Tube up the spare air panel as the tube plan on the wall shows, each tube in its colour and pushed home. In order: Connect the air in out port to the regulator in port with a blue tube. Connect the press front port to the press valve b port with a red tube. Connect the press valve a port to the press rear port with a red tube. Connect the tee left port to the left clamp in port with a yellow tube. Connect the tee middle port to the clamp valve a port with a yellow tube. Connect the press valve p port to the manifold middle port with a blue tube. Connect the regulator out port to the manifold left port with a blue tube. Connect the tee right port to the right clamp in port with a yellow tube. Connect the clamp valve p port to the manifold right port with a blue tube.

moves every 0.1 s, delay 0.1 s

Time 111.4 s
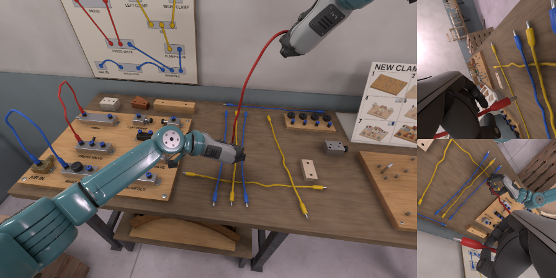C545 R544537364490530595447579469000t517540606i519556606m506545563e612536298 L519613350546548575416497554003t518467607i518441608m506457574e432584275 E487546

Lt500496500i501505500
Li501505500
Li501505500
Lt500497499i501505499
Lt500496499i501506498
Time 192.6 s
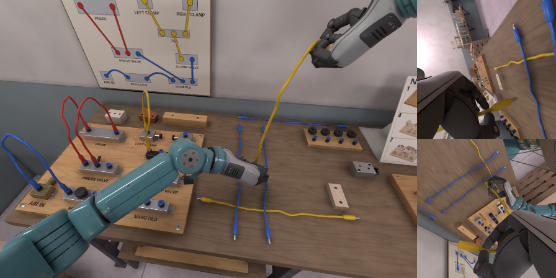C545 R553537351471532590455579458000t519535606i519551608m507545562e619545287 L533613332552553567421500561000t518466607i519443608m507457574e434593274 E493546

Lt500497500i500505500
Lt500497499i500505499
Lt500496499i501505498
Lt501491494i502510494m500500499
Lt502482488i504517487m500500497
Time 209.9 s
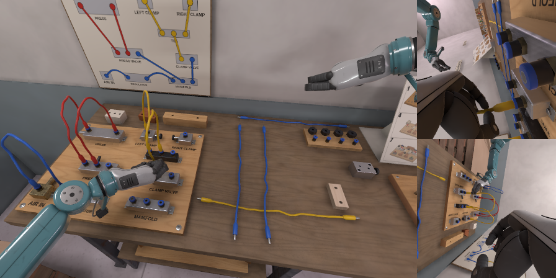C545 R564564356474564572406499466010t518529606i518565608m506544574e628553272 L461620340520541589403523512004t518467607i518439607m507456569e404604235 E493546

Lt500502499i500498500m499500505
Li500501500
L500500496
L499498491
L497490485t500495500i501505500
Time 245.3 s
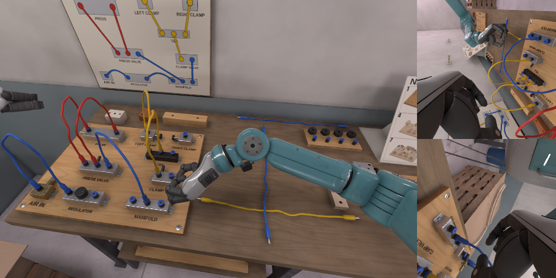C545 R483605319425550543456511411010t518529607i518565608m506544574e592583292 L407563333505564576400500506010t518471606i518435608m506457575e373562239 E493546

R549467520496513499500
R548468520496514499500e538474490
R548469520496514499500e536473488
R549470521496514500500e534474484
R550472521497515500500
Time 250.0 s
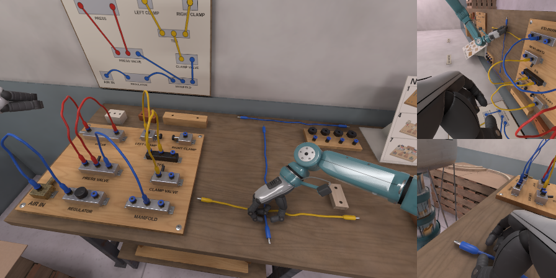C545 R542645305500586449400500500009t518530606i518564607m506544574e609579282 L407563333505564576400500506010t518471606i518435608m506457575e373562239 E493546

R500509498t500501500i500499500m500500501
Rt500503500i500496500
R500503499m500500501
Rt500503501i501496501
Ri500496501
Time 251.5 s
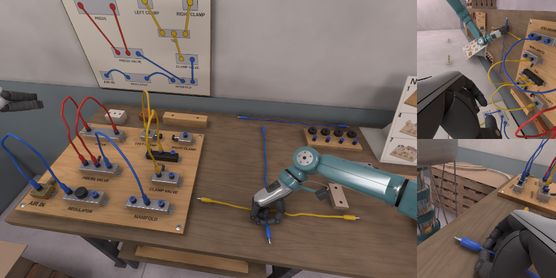C545 R542648305499586450400499500000t519537606i519553607m506543572e608580282 L407563333505564576400500506010t518471606i518435608m506457575e373562239 E493546

R500501499i505479484m500500497
R500498499m500500497
R501491500m500500497
R501483502501499499500t503521486i505480485m500500497
R501473504505497499500t502518489i504483489m500500497 L500500500
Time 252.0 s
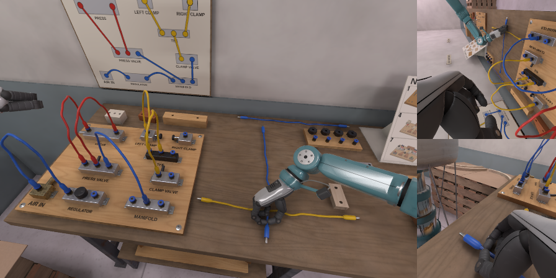C545 R542645305500586450400500500000t518538606i519552607m507543568e609580282 L407563333505564576400500506010t518471606i518435608m506457575e373562239 E493546

R501463506509495498500t501515492i503487492m500500497 L501500500
R501454507513492497500t501512494i502489494m500500497 L504501500
R501447509516489496500t501515492i503487491 L508502498499499501500
R503442512520486495500t502517490i504484489m500501498e509470508 L516504496497498502500
R504440515523485494500t502519487i504482486e507469509 L525506495496497502500
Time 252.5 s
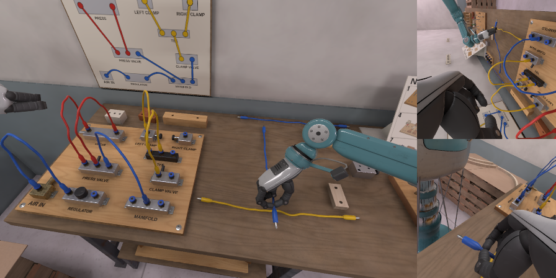C545 R544620310512596475402508484000t518538607i519552608m507544563e615567284 L410564332503566575400499504010t518471606i518435608m506457575e373562239 E493546

R505441518525484493500t503521486i505481485m500501499e503471510 L536508493495497502500
R506443522525484493500t503523484i505479483 L545511490494496503500t500501500i500499500
R508445527525483493500t503524483i505478482 L553512488494496504500
R509448529525483494500 L558513487495496504500
R509448530526483494500 L560513487497497504500
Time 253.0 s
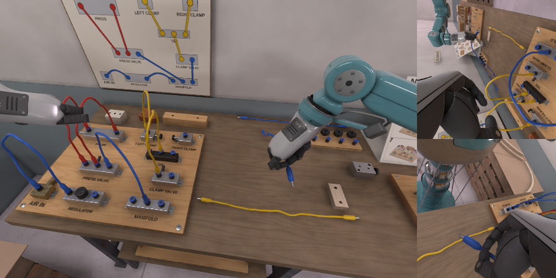C545 R547591325523594526412531465000t518538607i519552608m507545562e616554289 L434570328493573568400493498011t518472606i518434608m506457575e376564247 E493546

R510449531526484493500t503525482i505478481 L561514486498498504500
R510449532526484493500 L561515486499499503500
R510450533526483493500t503525481 L560515486501499502500t500501500i500499500
R510450532526483493500 L559514486503501502500
R511450531526484494500e504483497 L559514486504502501500
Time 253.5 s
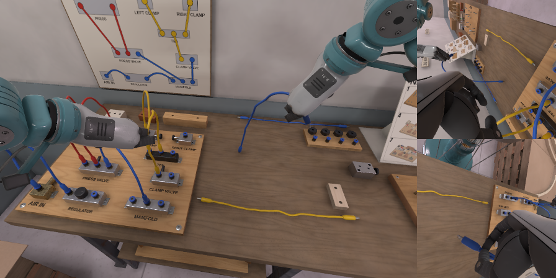C545 R552566341518572567427556461000t518538607i519552608m507545562e615546291 L462577321487572568401487495012t518472606i518434608m506457575e387571261 E493546

R510453529524485494500 L558516487506504500500
R510458527522486494500 L556519488507505499500t499501500
R508464523519488495500 L554523491507506498500
R507472518515491497500 L553527494508508496500t500501500
R504481512510494498500 L551531497509509495500
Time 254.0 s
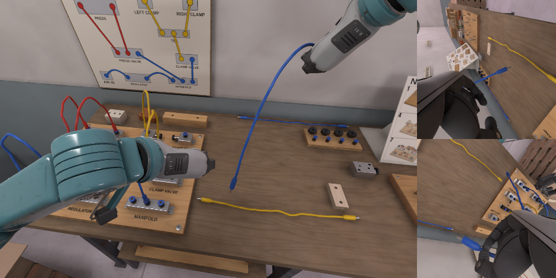C545 R556542356503539592442575470000t518538607i519552608m507545562e617539290 L492586316494564576401488502013t517473606i518433608m506457575e408581273 E493546

R502488507507496499500 L548534500509510494500
R501494504504498499500t503524483i505479482 L544535502508511494500
Rt502520486i504482486m500501499 L539534503508511494500
Rt501516489i503485489m500501498 L532530504507510495500
Rt501513492i503488492m500501499 L524524503505508495500
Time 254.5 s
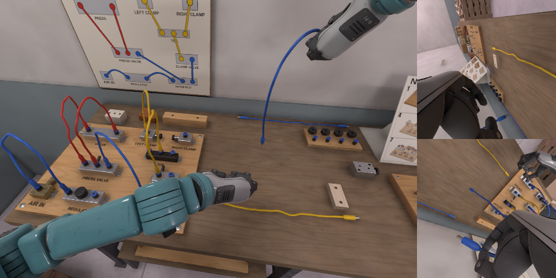C545 R557537359499531595444579474000t518538607i519552609m507545562e617539289 L517603317514552584402497518014t517473606i518433608m506457575e419594268 E493546

L516516503503506496500
Rm500499501 L510510501502504498500
L504505501
L501502501
Rm500500501
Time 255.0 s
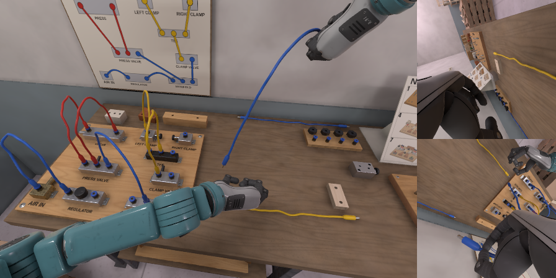C545 R557537359499531595444579474000t518537607i519552609m507545562e617539289 L524609318523547585403500526014t517473606i518433608m506457575e422597266 E493546

hold
hold
hold
hold
hold
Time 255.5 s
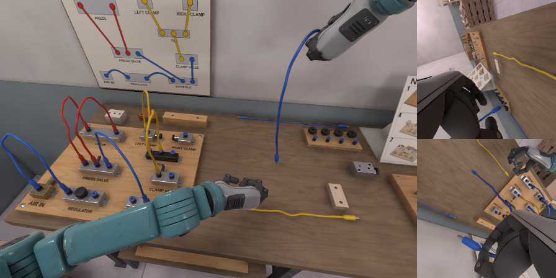C545 R557537359499531595444579474000t518537607i519552609m507545562e617539289 L524609318523547585403500526014t517473606i518433608m506457575e422597266 E493546

hold
hold
hold
hold
hold
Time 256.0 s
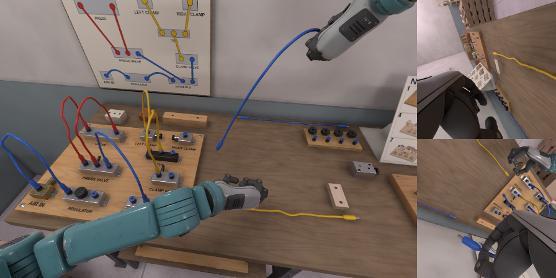C545 R557537359499531595444579474000t518537607i519552609m507545562e617539289 L524609318522547585403500526014t517473606i518433608m506457575e422597266 E493546

hold
hold
hold
hold
hold
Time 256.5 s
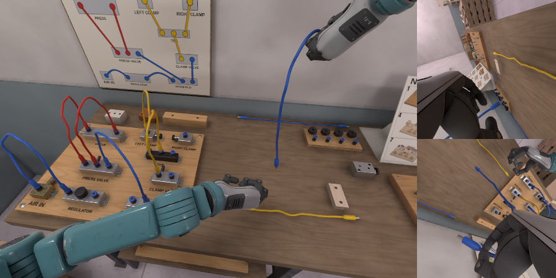C545 R557537359499531595444579474000t518537607i519552609m507545562e617539289 L524609318522547585403500526014t517473606i518433608m506457575e422597266 E493546

hold
hold
hold
hold
hold
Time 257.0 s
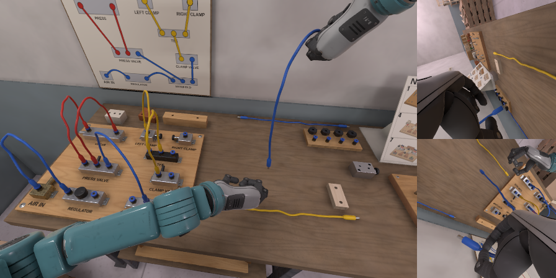C545 R557537359499531595444579474000t518537607i519552609m507545562e617539289 L524609318522547585403500526014t517473606i518433608m506457575e422597266 E493546

hold
hold
hold
hold
hold
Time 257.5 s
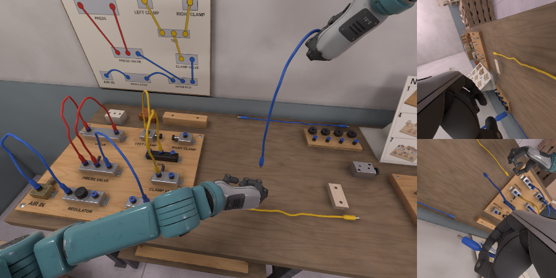C545 R557537359499531595444579474000t518537607i519552609m507545562e617539289 L524609318522547585403500526014t517473606i518433608m506457575e422597266 E493546

hold
hold
hold
hold
hold
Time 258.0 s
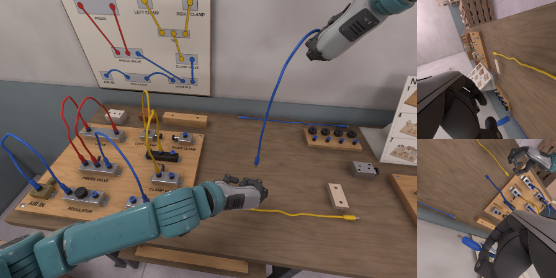C545 R557537359499531595444579474000t518537607i519552609m507545562e617539289 L524609318522547585403500526014t517473606i518433608m506457575e422597266 E493546

hold
hold
hold
hold
hold
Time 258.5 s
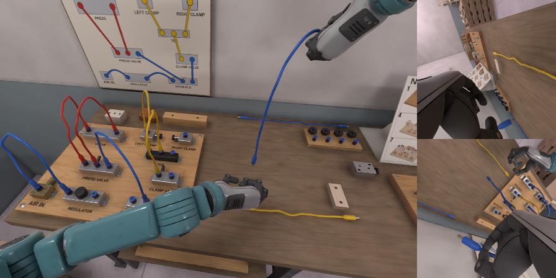C545 R557537359499531595444579474000t518537607i519552609m507545562e617539289 L524609318522547585403500526014t517473606i518433608m506457575e422597266 E493546

hold
hold
hold
hold
hold
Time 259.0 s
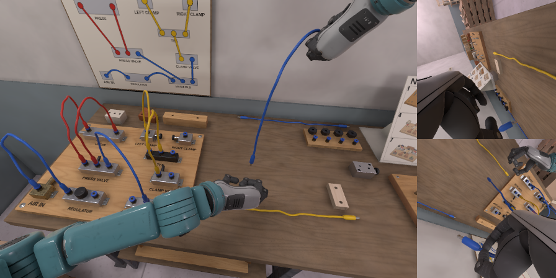C545 R557537359499531595444579474000t518537607i519552609m507545562e617539289 L524609318522547585403500526014t517473606i518433608m506457575e422597266 E493546

hold
hold
hold
hold
hold
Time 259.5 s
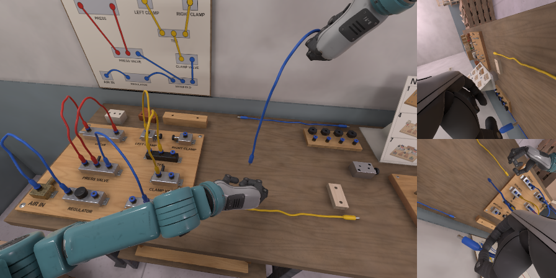C545 R557537359499531595444579474000t518537607i519552609m507545562e617539289 L524609318522547585403500526014t517473606i518433608m506457575e422597266 E493546

hold
hold
hold
hold
hold
L502500505
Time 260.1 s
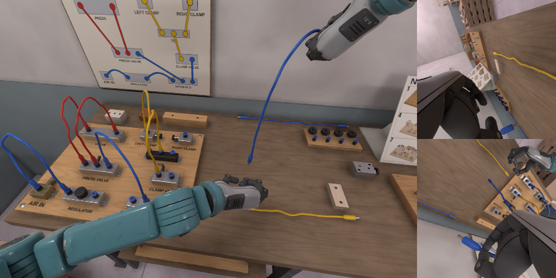C545 R557537359499531595444579474000t518537607i519552609m507545562e617539289 L524609318522547585403500526014t517473606i518433608m506457575e422597266 E493546

L504500511501500499500
L508500521502500499500
L511500528502500499500
L513500531
L512500530502500500500
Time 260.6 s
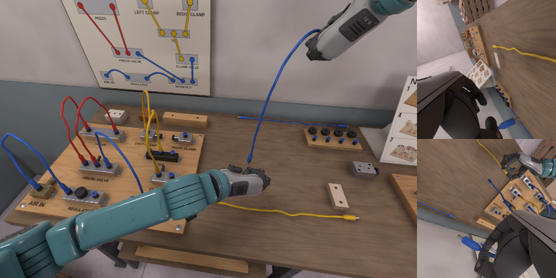C545 R557537359499531595444579474000t518537607i519552609m507545562e617539289 L527609328523545586403500526014t517473606i518433608m506457575e426595270 E493546

L508499524
L505499515
L502500507
hold
hold
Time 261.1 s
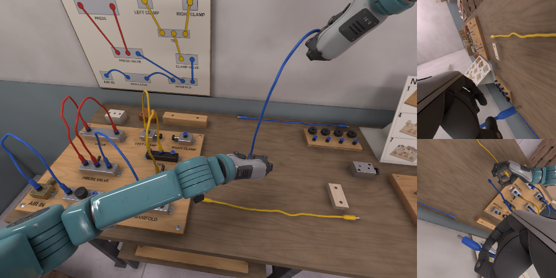C545 R557537359499531595444579474000t518537607i519552609m507545562e617539289 L530608337523544587403499526014t517473606i518433608m506457575e430590275 E493546

hold
L501502504t500499500
L502503509499499501500t500497500i500503500
L503503514498499501500t500497499i500503499m500500499
L503503515498500501500t500492497i501508497m501500497
L503502513t500497500i500502500m501500500
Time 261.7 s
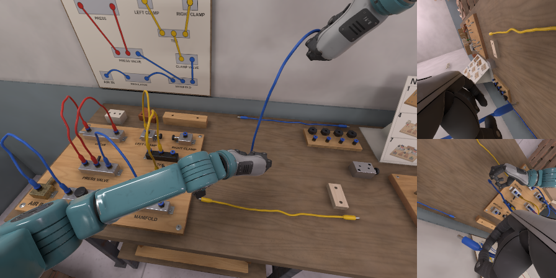C545 R557537359499531595444579474000t518537607i519552609m507545562e617539289 L531610342522546586403499525008t517470605i518437607m506457573e433588278 E493546

L502500509t501496499i501505499m500500499
L502500505t500503502i500500502m500500502
Lt500499501i500504501
Lt500498501i500504501
Lt500496500i500505500
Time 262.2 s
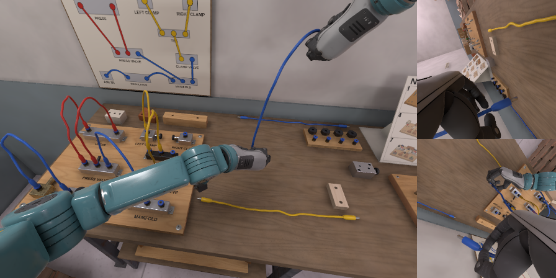C545 R557537359499531595444579474000t518537607i519552609m507545562e617539289 L532610344522546586403499525002t518467606i518442608m507457574e434586280 E493546

Lt500496500i501505500
Lt500497500i501505500
Li501505500
Lt500497500i501506499
Lt500496499i501506498
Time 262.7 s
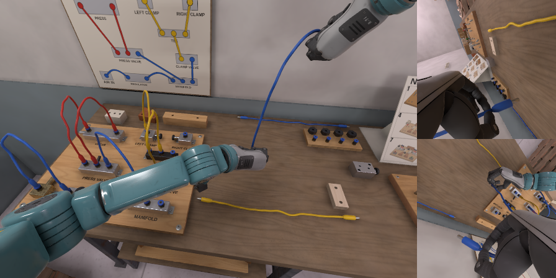C545 R557537359499531595444579474000t518537607i519552609m507545562e617539289 L532610344522546586403499525000t518464608i519447609m507457574e434586280 E493546

Lt500492495i501509494m500500499
Lt502482489i503517487m500500497
Lt503475482i505523480
Lm500500497
L500499500m500500497
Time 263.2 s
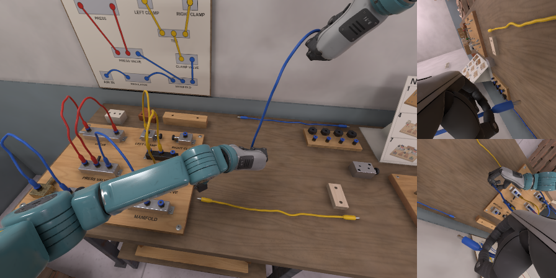C545 R557537359499531595444579474000t518537607i519552609m507545562e617539289 L532610344522546586403499525000t519462606i519449608m507457572e434586280 E493546

L499495500m500500497
L498489500i505521482m500500497
L497479500500499500500m500500497
L496470500m500500497
L494459499500499500500m500500497
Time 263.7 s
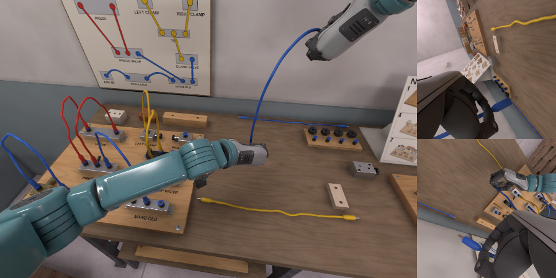C545 R557537359499531595444579474000t518537607i519552608m507545562e617539289 L531604344521546586403499525000t519461606i519449608m507457567e433584281 E493546

L492451500500499500500m500500497
L489448500500498500500m500499498
R499500500 L485450500m500499498
R495501499498500502500 L476457500499498500500m500499499
R488503498497500505500 L468466500
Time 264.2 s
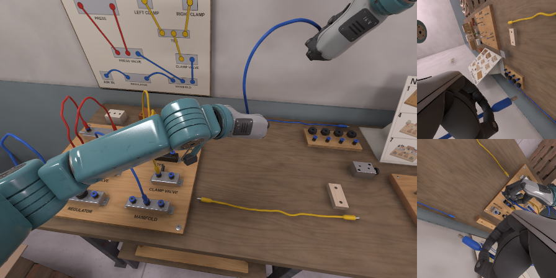C545 R556537359499531595444579474000t518537607i519552608m507545562e617539289 L525579344519546587403499522000t519461606i519449608m507456563e428573287 E493546

R478506496495500509500 L459476501500498499500
R469509495493500513500 L451483501
R458512493490500518500 L446488501500498500500
R450515492489501522500 L443490500
R447518491488501524500 L443492500499498500500
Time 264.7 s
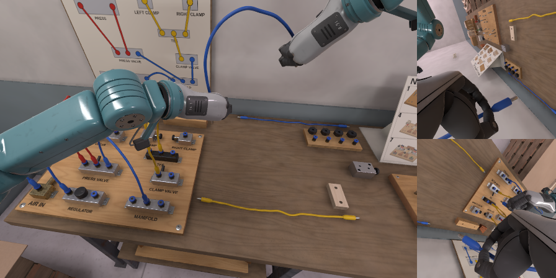C545 R538543356490543589425556464000t518537607i519552609m507545562e611543295 L498568344516546587402499519000t519461606i519449608m507455563e404564280 E493546

R448521491487500524500t501515491i503487491e487519509 L443492501
R452525492487500524500t502517490i504485489 L444492501500499500500e461490470
R457529493488500523500t502519488i504483487 L447492501500498500500
R465529494490500520500t502521486i504481485 L455494500
R474525496493500516500t502519488i504483487 L464495501
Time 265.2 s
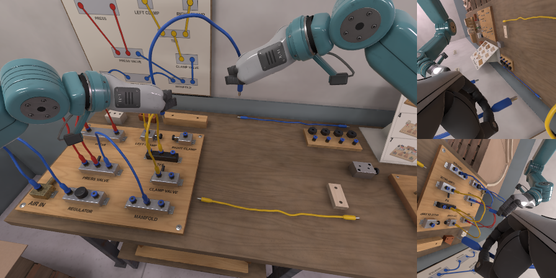C545 R513557351470555578411513457000t518538607i519552609m507545562e605556297 L470564343514547587401500516000t519461606i519449608m507455563e385559265 E493546

R483518497495500511500t502521486i504481485 L475496501500499500500
R489512498497500507500t502518489i504484488 L485498500
R495506500498500503500t501514492i503487491m500500499 L493499500
Rt501513492i503488491
R501501500500500500500
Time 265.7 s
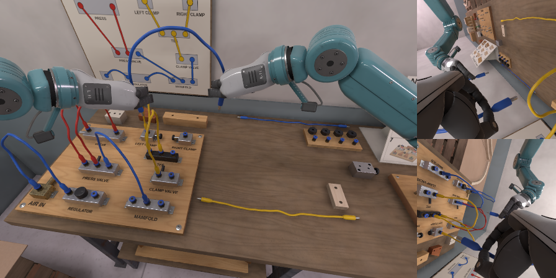C545 R507563350464555575410500457000t518537608i519552609m507545562e604562296 L462563343514547587401500515000t519461606i519449608m507455563e381557261 E493546

Rm500500501
hold
hold
hold
hold
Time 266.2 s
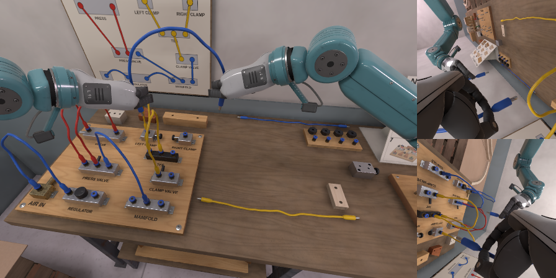C545 R508563350464555575410500457000t518537608i519552609m507545562e604562296 L462563343514547587401500515000t519461606i519449608m507455563e381557261 E493546

hold
hold
hold
hold
hold
